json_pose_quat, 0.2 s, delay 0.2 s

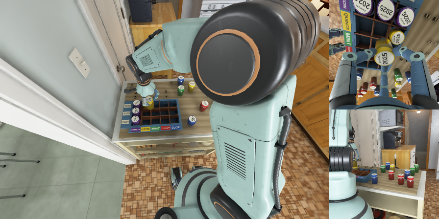R 426 268 181, 6 -2 -100, 96 -26 6, 41, tips 0 -28 146, 25 15 146, -24 14 146. Base. Head -4 58. Camera 41 206 684, 53 -4 -85, -7 -100 0
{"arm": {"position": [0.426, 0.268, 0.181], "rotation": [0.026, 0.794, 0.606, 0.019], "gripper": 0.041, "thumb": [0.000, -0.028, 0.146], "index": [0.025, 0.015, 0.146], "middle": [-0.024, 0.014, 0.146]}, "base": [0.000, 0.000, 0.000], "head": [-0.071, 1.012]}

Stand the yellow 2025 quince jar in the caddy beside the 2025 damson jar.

{"arm": {"position": [0.410, 0.297, 0.152], "rotation": [0.022, 0.795, 0.607, 0.019], "gripper": 0.026, "thumb": [0.000, -0.007, 0.136], "index": [-0.002, -0.001, 0.132], "middle": [0.002, 0.001, 0.132]}, "head": [-0.073, 1.010]}
